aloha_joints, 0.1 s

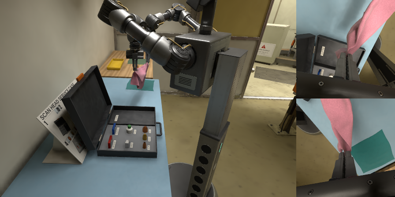R joints 118 16 -111 106 -70 22 76, 497 -116 301, 0 0 -100, 97 23 0, 2. L joints 119 13 -107 114 -69 22 141, 451 89 304, 0 0 -100, -76 -65 0, 3. Torso joints 850. Base. Camera -294 965 697, 51 -72 -47, -80 -60 3
[2.075, 0.233, -1.868, 1.985, -1.211, 0.380, 2.457, 0.02, 2.060, 0.274, -1.929, 1.843, -1.229, 0.392, 1.323, 0.02, 0.850, 0.000, 0.000, 0.000]

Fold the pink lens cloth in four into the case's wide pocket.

[2.070, 0.228, -1.878, 1.954, -1.212, 0.382, 2.424, 0.04, 2.054, 0.267, -1.939, 1.809, -1.230, 0.396, 1.300, 0.00, 0.850, 0.000, 0.000, 0.000]
